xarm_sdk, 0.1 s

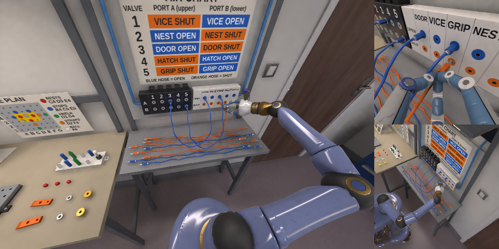R 590 -191 217, 73 58 -35, 40 -79 -47, 1, tips 0 -6 147, 7 6 147, -7 7 148. Base. Head -10 41. Camera 23 136 617, 74 -13 -66, -18 -98 0
arm.set_servo_cartesian([590.2, -191.0, 216.9, -126.9, -54.1, -20.1])
arm.set_gripper_position(5)
arm.move_thumb(0.0, -6.2, 147.3)
arm.move_index(7.2, 5.6, 147.0)
arm.move_middle(-7.0, 7.1, 148.4)
base.move(0.0, 0.0, 0.0)
head.move(-10.1, 41.1)

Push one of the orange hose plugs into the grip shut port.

arm.set_servo_cartesian([596.1, -188.9, 210.9, -128.6, -51.8, -19.3])
arm.set_gripper_position(4)
arm.move_thumb(0.0, 6.2, 140.6)
arm.move_index(7.0, 4.5, 146.7)
arm.move_middle(9.5, -5.5, 137.4)
base.move(0.1, 0.0, 0.0)
